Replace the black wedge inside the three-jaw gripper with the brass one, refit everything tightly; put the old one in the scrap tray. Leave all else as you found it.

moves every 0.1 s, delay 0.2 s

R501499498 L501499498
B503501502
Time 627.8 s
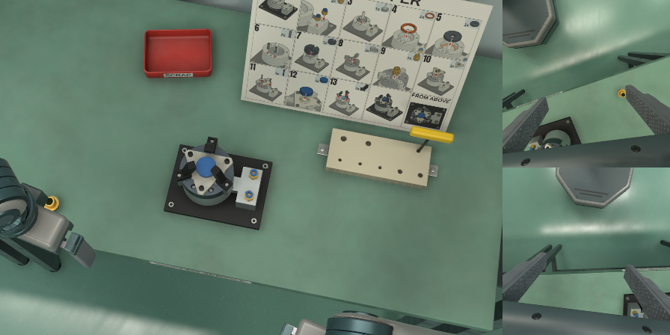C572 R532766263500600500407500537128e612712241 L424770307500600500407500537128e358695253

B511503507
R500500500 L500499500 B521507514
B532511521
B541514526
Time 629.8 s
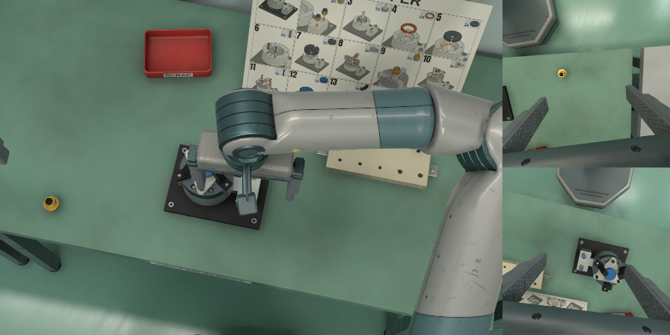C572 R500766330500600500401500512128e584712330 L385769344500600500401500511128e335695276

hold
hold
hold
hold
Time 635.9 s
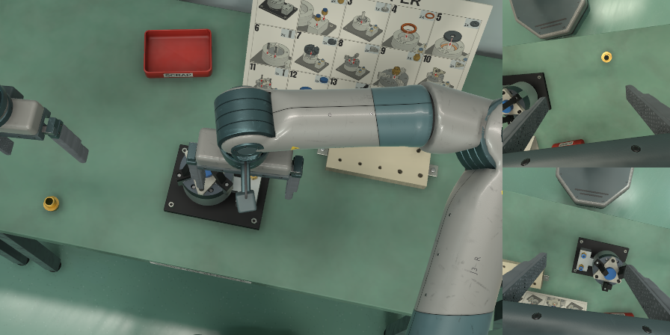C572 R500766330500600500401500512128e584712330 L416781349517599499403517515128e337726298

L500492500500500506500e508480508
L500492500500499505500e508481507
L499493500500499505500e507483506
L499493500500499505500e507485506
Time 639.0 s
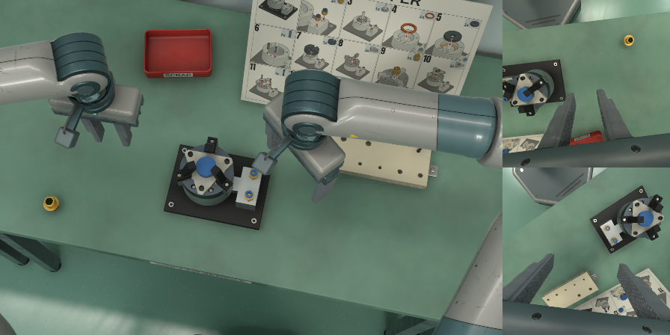C572 R523773340500600500444500583105e603714321 L447779355499600500401499516036e366701324

R545512519500548500500 L565512509e560503532
R545513518500548500500 L561516509500502499500e558506528
R544513518501549500500 L554521508
R544513519501549499500 L539523505
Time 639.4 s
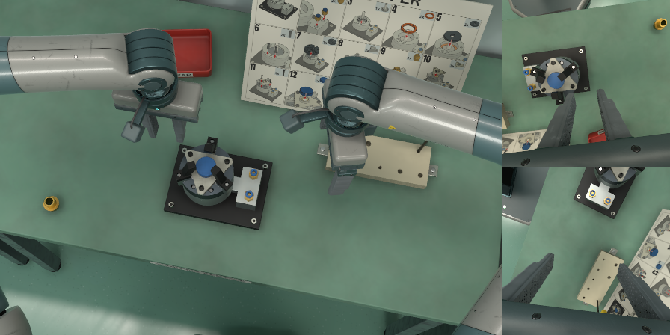C572 R538778347500600499497501600105e614717314 L469783359499600499401499517036e386699336

R544513519500548499500 L523522503
R543512519500548499500 L509515501
R543512518500548500500 L502507500501500499500
R543512518501549500500e516506484
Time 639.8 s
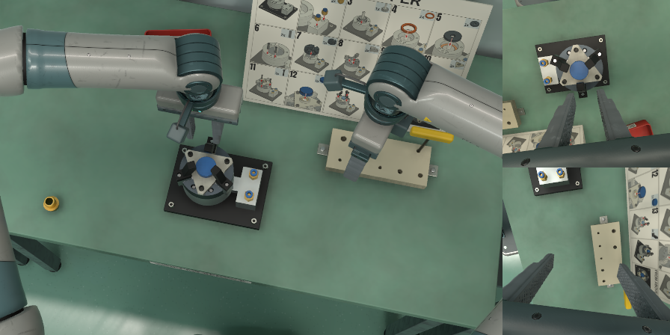C572 R553783354500600499552501585105e622719308 L482791361499600499402499518036e401703343

R544512518501549500500
R544513519501549499500
R543515519500548499500
R541520518500545499500
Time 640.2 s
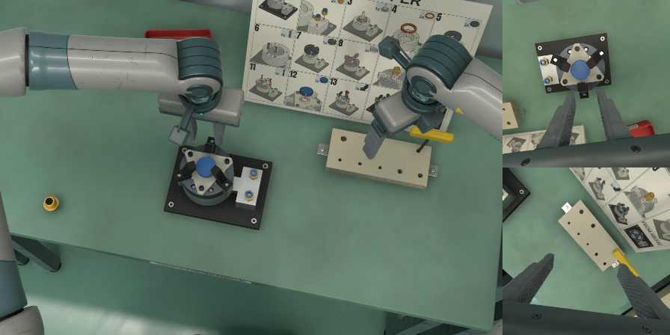C572 R568787360499600500590501543105e629722302 L482792361500600500402500518036e402704344

R537524516500540500500
R527525511501529500500
R516524506501518500500
R507516502501509499500
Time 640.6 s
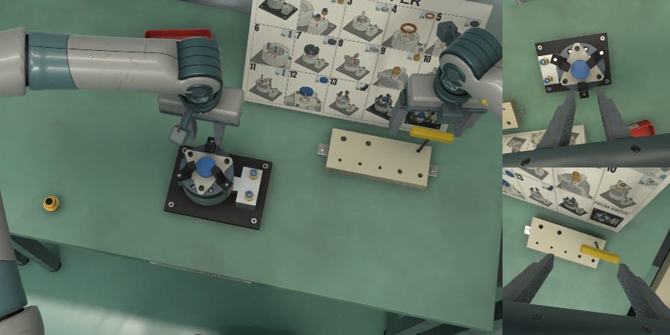C572 R582794367499600499600501493105e632725298 L482792361500600500402500518036e401704344

hold
hold
hold
R499499499
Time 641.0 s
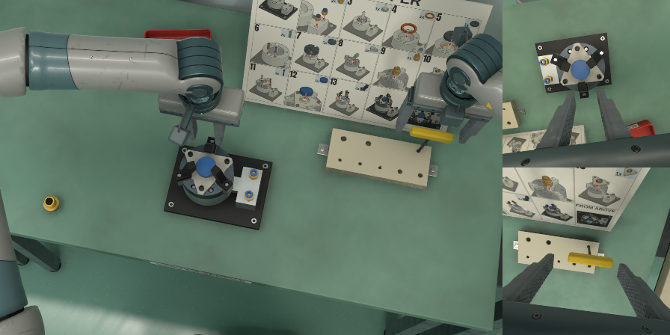C572 R585800368500600500598500481105e633729297 L482792361500600500402500518036e401704344

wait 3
R498498499 L497500499
hold
R498498498
R498498498
hold
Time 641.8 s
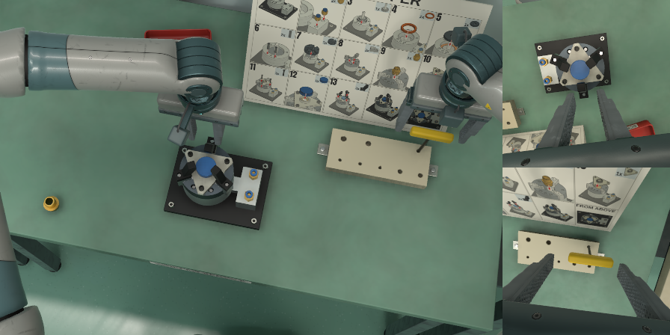C572 R585800368500600500598500481105e633729297 L482792361500600500402500518036e401704343

hold
L503501501
L506504502
L507511502
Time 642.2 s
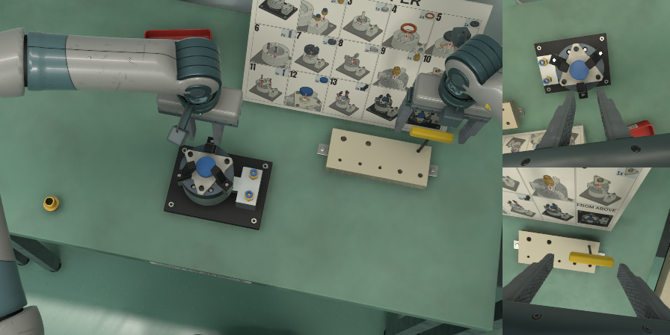C572 R584799368500600500598500481105e633729297 L482792361500600500402500518036e401704343

L504517500
L501524499
L499527499e504515505
L499526499
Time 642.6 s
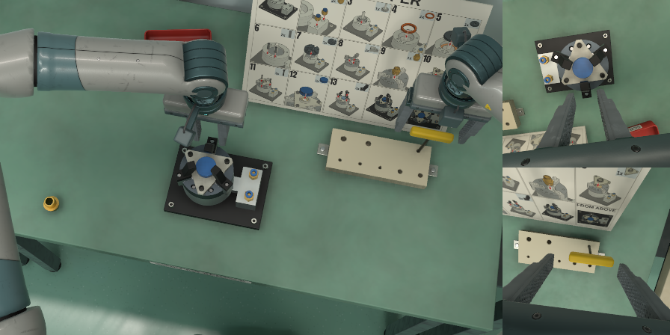C572 R584799368500600500598500481105e633729297 L484796362500600500402500518036e403706345

L499522499
L499513499
hold
hold
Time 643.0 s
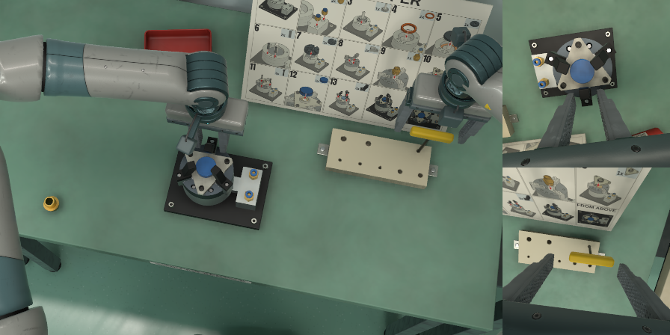C572 R584799368500600500598500481105e633729297 L484805362500600500402500518036e404711346

hold
L499499499500500500464
hold
hold
hold
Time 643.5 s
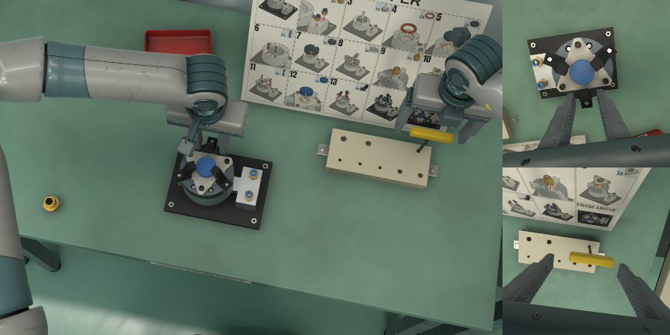C572 R584799368500600500598500481105e633729297 L484806362500600500402500518030e404712346

hold
L499494499
L499487499
L499479499
L500473500
L504466506
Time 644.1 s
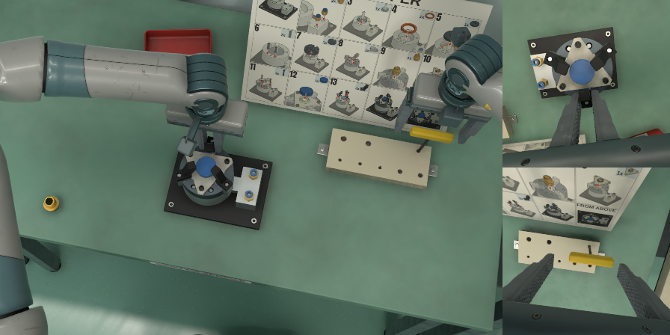C572 R584799368500600500598500481105e633729297 L484805362500600500402500518017e404711346

L510461513e511483498
L518467525e522487501
Re498497503 L525479534e532496505
L528503537e537512510
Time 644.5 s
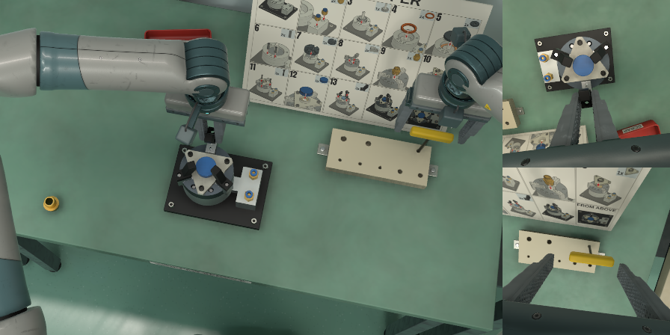C572 R584799368500600500598500481105e633729297 L485795364500600500402500518017e405706345

L525524534e536523512
L519546526e529534512
L512560518e522540511
L507568511e518545510
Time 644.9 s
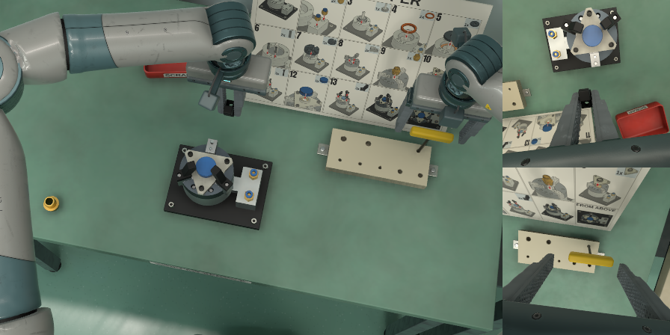C572 R584799368500600500598500481105e633728297 L494792376499600499402500518017e415707347

L504570506e515544508
L501566503
L500560500
L499546499
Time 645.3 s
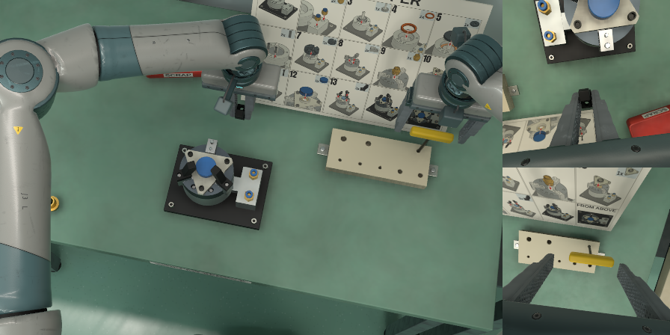C572 R584799368500600500598500481105e633727297 L497813381499600499402500518017e422720351

L499532499
L499517499
hold
hold
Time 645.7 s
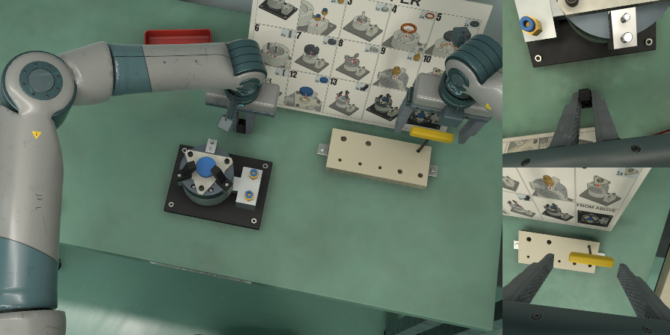C572 R584799368500600500598500481105e633727297 L498831381500600500402500518017e424731352

hold
hold
L499500499500500500518
hold
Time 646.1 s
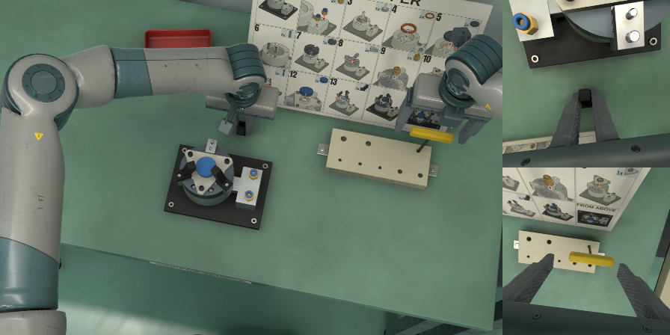C572 R584799368500600500598500481105e633727297 L498833381500600500402500518017e424733352

hold
hold
L499497499
L499491499
L499482499e498489499
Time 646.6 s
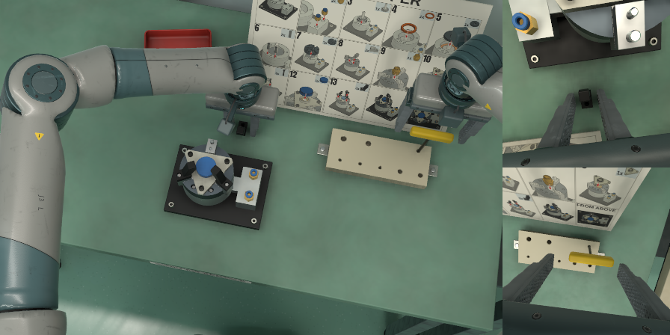C572 R584799368500600500598500481105e633727297 L498833381500600500402500518035e425733352

L499466499e498480499
L498452499e496472498
L498441499500501500500e495467497
L497436497500502500500e493463495
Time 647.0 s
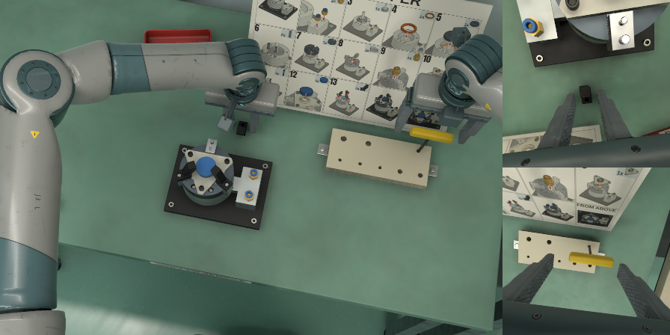C572 R584799368500600500598500481105e633728297 L498826381500600500402500518035e424729352

L496433495500504500500
L494433492500506500500
L490438486499511500500
L485447480499516500500
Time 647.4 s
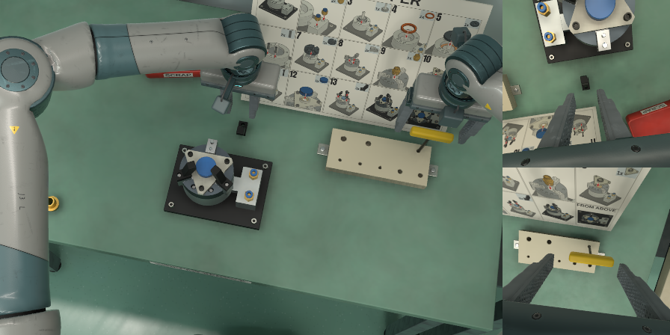C572 R584799368500600500598500481105e633727297 L497805381500600501402500521035e421717350

L479464473500523500500e474480491
L473480467500528500500e468487491
L469492462500533500500
L467497459499536501500
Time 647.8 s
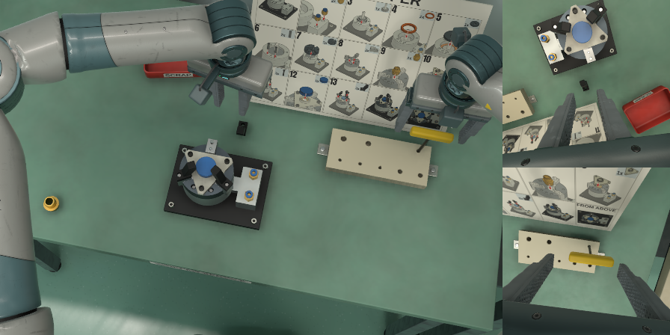C572 R584799368500600500598500481105e633727297 L492789374500600501408500540035e414707347

L466499457499538501500
L466500457499538501500
L467503459499537500500e465505490
L470509462499533500500
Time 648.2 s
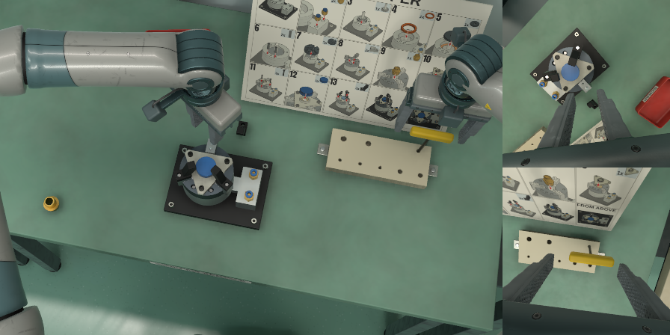C572 R584799368500600500598500481105e633727297 L482787361500600501432499574035e401705344

L477519471499525500500
L485528481499516501500
L493535491
L497537496
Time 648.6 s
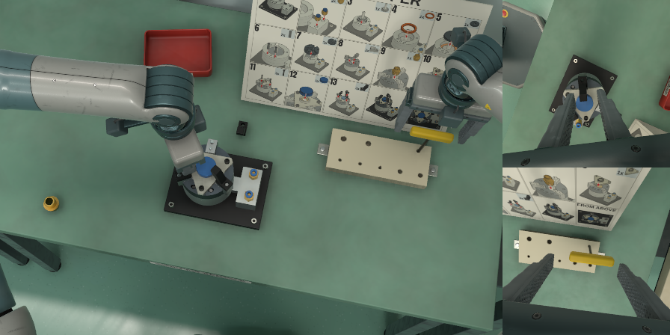C572 R584799368500600500598500481105e633727297 L472791349500600501463500593035e390707340

L499533498
L499525498
L499514499
hold
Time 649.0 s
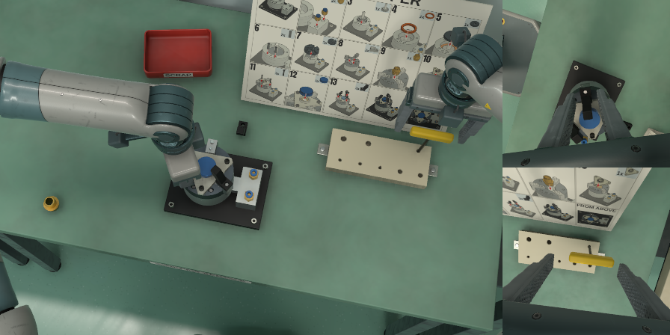C572 R584799368500600500598500481105e633727297 L471803348499600500467500594035e389715342

hold
L500499499
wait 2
L499499499500500499464
hold
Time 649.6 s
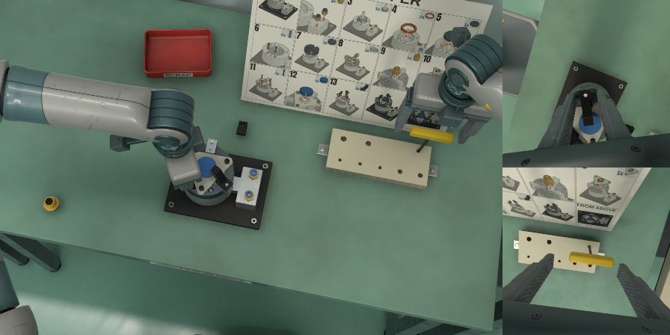C572 R584799368500600500598500481105e633727297 L471806348499600500467500594035e390717343

hold
hold
L499496499
L499491499e502492499
L500483499
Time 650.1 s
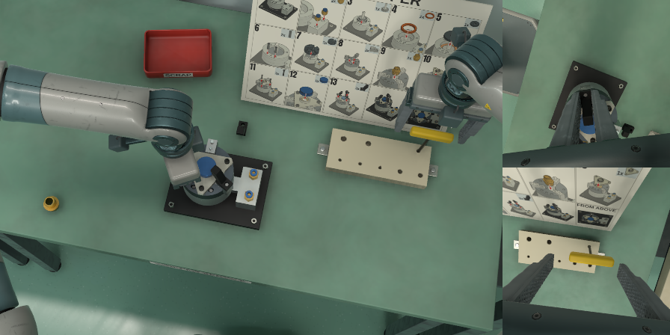C572 R584799368500600500598500481105e633727297 L471806348500600500467500594017e389717342

L500477499
L495470499
L488462499
L475463499
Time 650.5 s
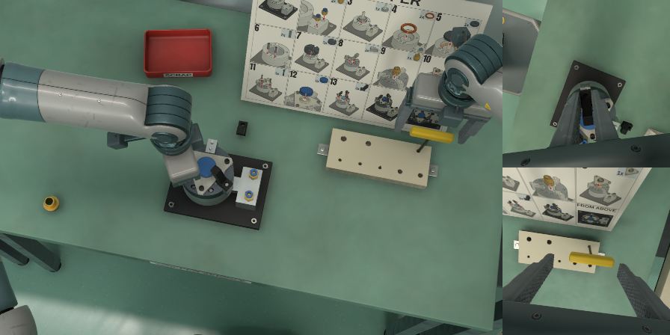C572 R584799368500600500598500481105e633727297 L471802348500600500467500594017e389714342

L461471499
L453491499
L453514499e461513480
L461537499e470523487
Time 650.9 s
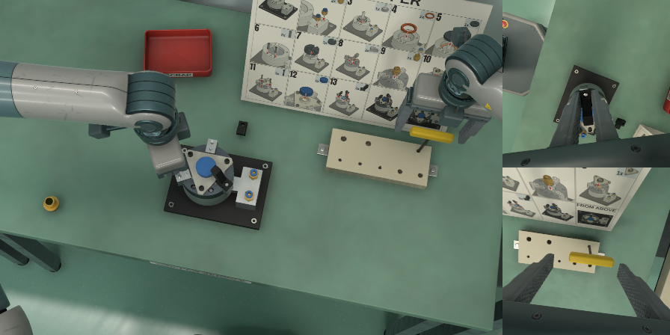C572 R584799368500600500598500481105e633727297 L465790348500600500467500594017e381708337

L471554499e480531494
L481564499e491538501
L488569499e498540505
R500499499 L494567499501500500500
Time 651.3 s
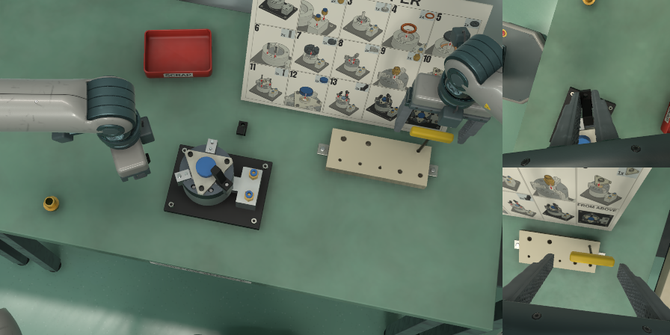C572 R584799368500600500598500481105e633727297 L451799348500600499467501594017e369715331

L497562499
L499551499
L500538499
L500524499
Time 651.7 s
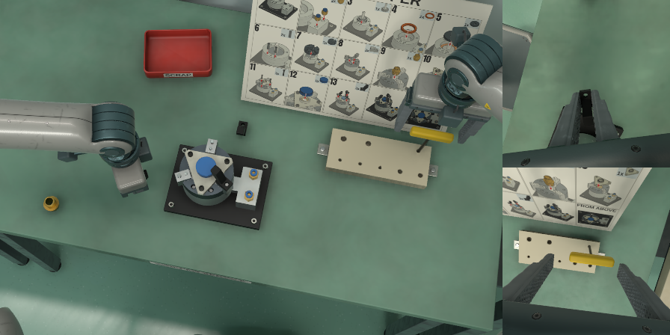C572 R584799368500600500598500481105e633727297 L448822348500600499467501594017e369728333

hold
hold
hold
L499500499500500500518
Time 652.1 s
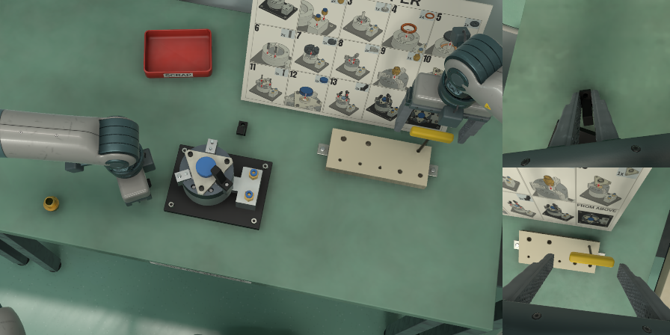C572 R584799368500600500598500481105e633727297 L448833348500600500467500594017e370734334

hold
hold
L500499499
L500498499
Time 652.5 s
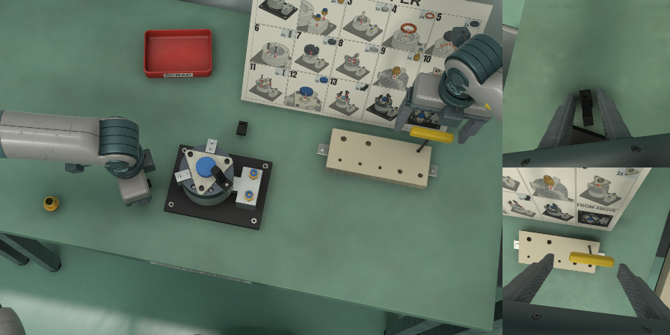C572 R584799368500600500598500481105e633727297 L448833348500600500467500594035e370735334

L500491499
L500482499
L500467499e498479498
L500453499e497470496
L500441499500501500500
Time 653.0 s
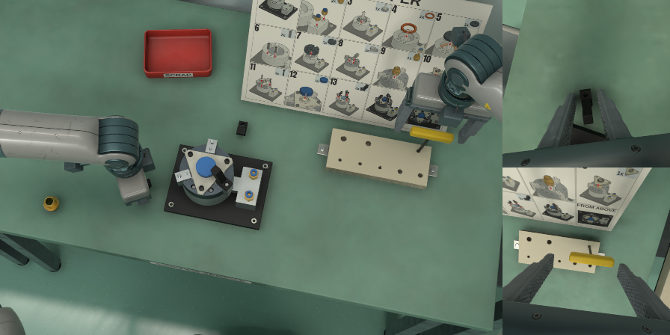C572 R584799368500600500598500481105e633727297 L448831348500600500467500594035e370733333

L502436498500502500500
L505433498500504500500
L508434498500506500500
L515439498500511500500e513466501
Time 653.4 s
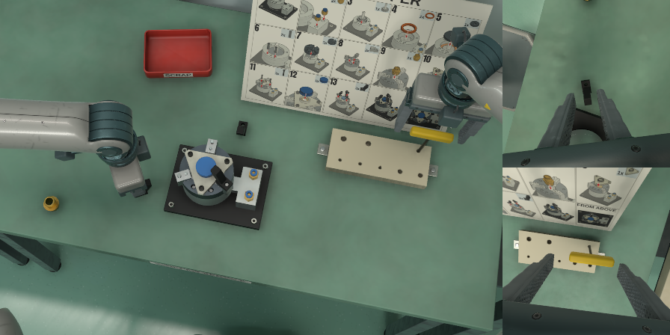C572 R584799368500600500598500481105e633728297 L448814347500600500468500595035e368723331

L522447497500516501500e520468506
L532463496499523501500e530476514
L540479495499528500500e538486519
L547491495500533500500
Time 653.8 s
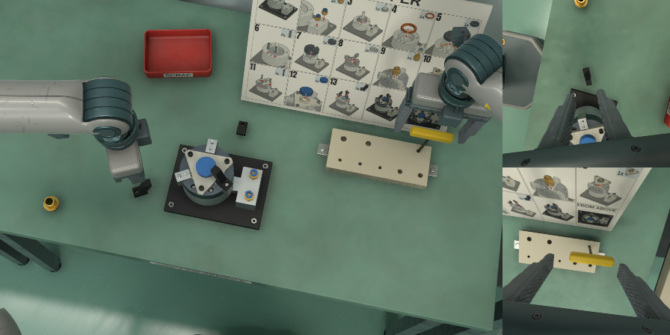C572 R584799368500600500598500481105e633727297 L451795347501600501475499597035e370711331

L550497495500536500500
L552499494500538500500
L553500494500538500500
L551504494500536499500
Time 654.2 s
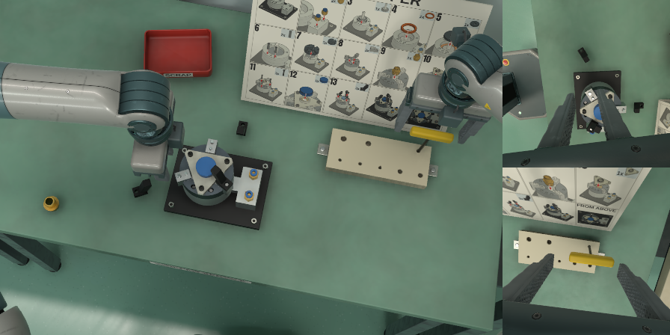C572 R584799368500600500598500481105e633727298 L467788346500600500514500599035e384707337

L547508495500533499500e546509517
L534518496500525499500e535513513
L521527497501516499500
L509535498
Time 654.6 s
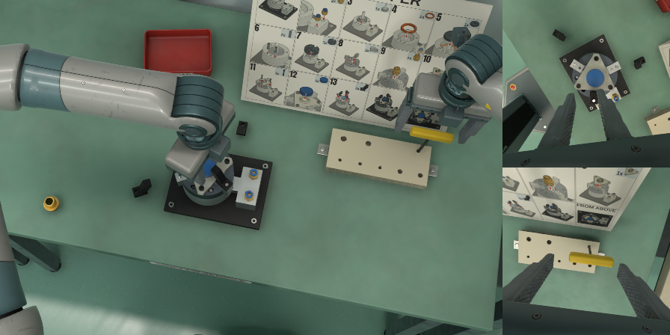C572 R584799368500600500598500481105e633727297 L484789345499600500554501584035e401709345

L502538499
L500533499
L499524499
L499514499
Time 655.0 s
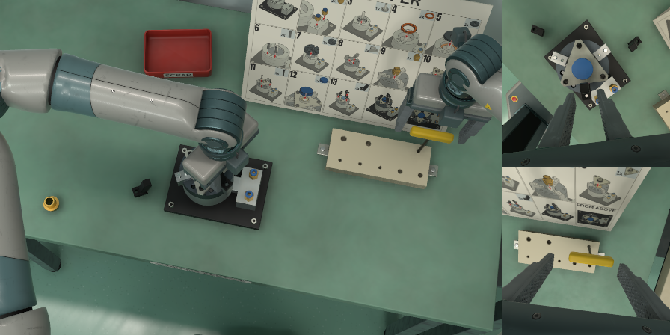C572 R584799368500600500598500481105e633727297 L490799344500600500565500576035e407715348

hold
L499501499500500500500
hold
hold
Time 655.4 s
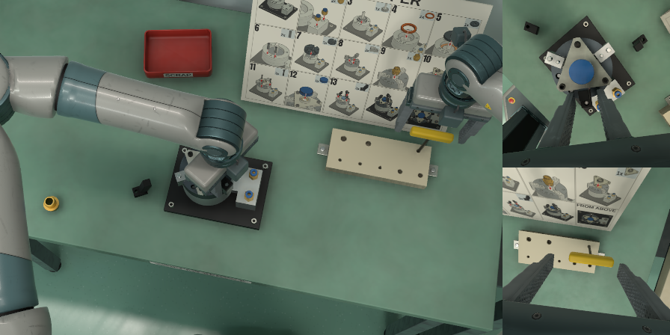C572 R584799368500600500598500481105e633727297 L490806344500600500565500576035e407720349

L499499499500500500464
hold
hold
hold
R500499499 L499498499
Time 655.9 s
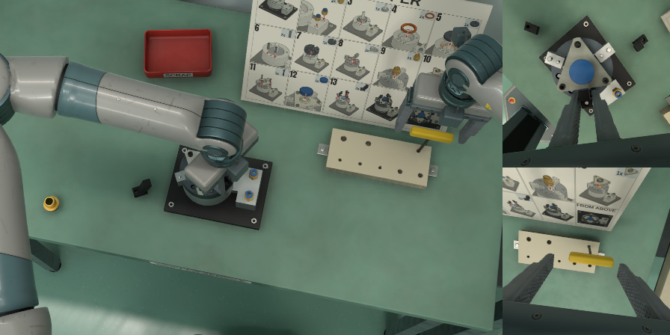C572 R584799368500600500598500481105e633727297 L490806344500600500565500576017e408720349

R504501501501500501500 L499493499
R508504502502500502500 L499487499
R507513502 L499479499
R504521500 L502476498
R500527500 L512475497e512482499
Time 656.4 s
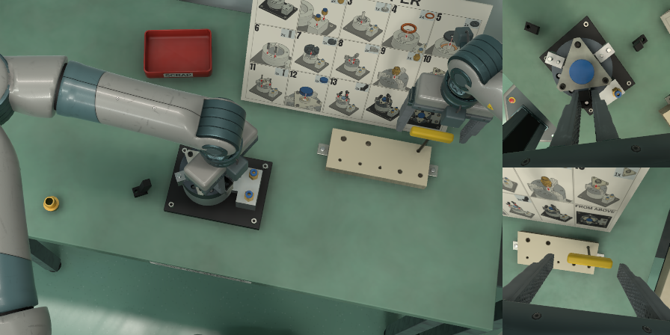C572 R586800368499600501598501481105e634728297 L490805344500600500565500576017e407719348

R499526500 L526476495
R498518500 L544481492
R499509499 L557490488
L559502487
